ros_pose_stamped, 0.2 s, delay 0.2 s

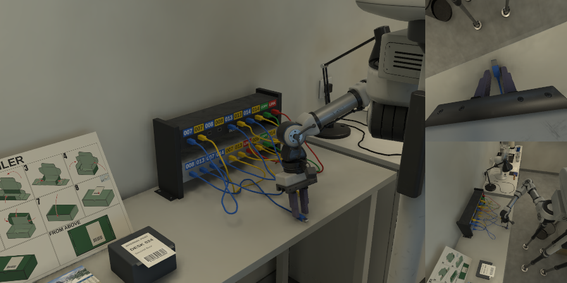R 510 -44 786, -20 2 -98, 13 99 0, 24. Camera -183 848 1457, 71 -60 -38, -65 -76 -3
pose: {position: {x: 0.5099, y: -0.0438, z: 0.7857}, orientation: {x: -0.066, y: -0.993, z: -0.004, w: 0.103}}
gripper: {position: 0.0239}

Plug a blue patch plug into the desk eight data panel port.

pose: {position: {x: 0.5098, y: -0.0438, z: 0.7771}, orientation: {x: -0.065, y: -0.993, z: -0.004, w: 0.102}}
